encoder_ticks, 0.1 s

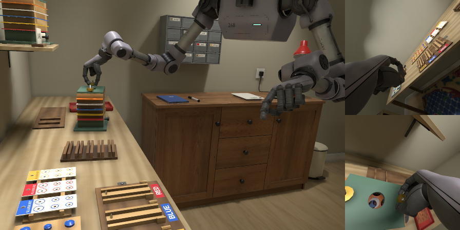R joints 13 30 95 -1 -87 57, 501 -530 194, 0 1 -100, 52 -85 -1, 20, tips 14 29 124, 22 62 124, 5 65 125, -12 43 56, -28 40 51. L joints -15 27 124 2 -48 3, 471 388 221, 43 30 -85, -90 25 -36, 0, tips 32 -78 94, 26 -110 121, 5 -40 64, -11 -38 59, -27 -36 54. Torso joints 613. Base. Camera 1123 659 396, -68 -69 -26, -72 69 5
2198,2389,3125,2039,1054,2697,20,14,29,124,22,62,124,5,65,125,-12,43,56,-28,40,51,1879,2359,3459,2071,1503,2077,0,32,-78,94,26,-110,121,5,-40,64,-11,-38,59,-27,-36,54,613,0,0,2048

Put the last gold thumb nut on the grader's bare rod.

2297,2309,3005,1878,925,2891,6,15,32,124,22,62,124,5,63,124,-12,42,56,-27,40,51,1878,2359,3459,2073,1504,2078,0,32,-78,94,27,-110,121,5,-40,65,-11,-38,59,-27,-36,54,613,0,0,2048
